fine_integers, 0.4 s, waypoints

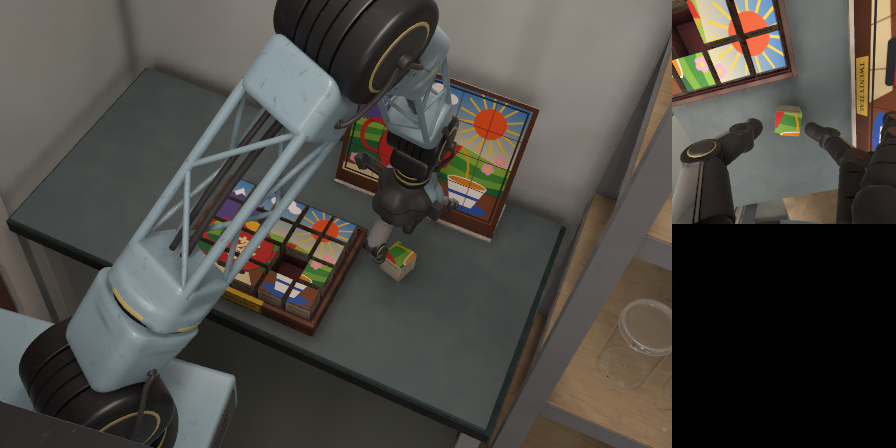R 578 -255 100, 3 4 -100, 90 -43 1, 57, tips 0 -42 176, 30 124 157, 0 39 178, -30 123 159. Base. Camera -281 -322 1242, 60 12 -79, 27 -96 6
57784,-25529,10002,-26410,-16734,-733,5736,0,-4163,17622,3034,12414,15721,0,3904,17792,-3034,12278,15878,0,0,0

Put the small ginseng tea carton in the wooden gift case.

57978,-27029,8651,-26881,-16330,-67,5821,0,-4276,17626,3034,12467,15667,0,3922,17789,-3034,12561,15592,-8,0,1
